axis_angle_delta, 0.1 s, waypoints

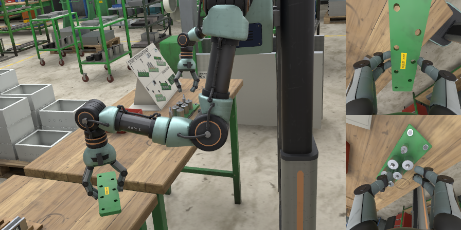R 341 -598 118, 7 22 -97, -87 -46 -17, 45, tips 0 -31 145, 12 31 146, -12 30 147. L 443 293 119, 0 0 -100, -92 -39 0, 52, tips 0 38 145, 12 -31 147, -12 -31 147. Base. Camera 13 1227 722, 20 -91 -37, -98 -18 -11

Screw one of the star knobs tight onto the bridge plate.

right position: 0.3 -0.6 0.4; rotation: -0.16 -0.22 0.96 37.9; gripper: 4.5; thumb: 0.0 -0.1 0.0; index: 0.0 0.0 0.0; middle: 0.0 0.0 0.0
left position: 0.0 0.0 0.3; gripper: 3.7; thumb: 0.0 -2.8 -0.7; index: 0.0 2.3 -0.6; middle: 0.0 2.6 -0.9
base: 0.0 0.1 0.0
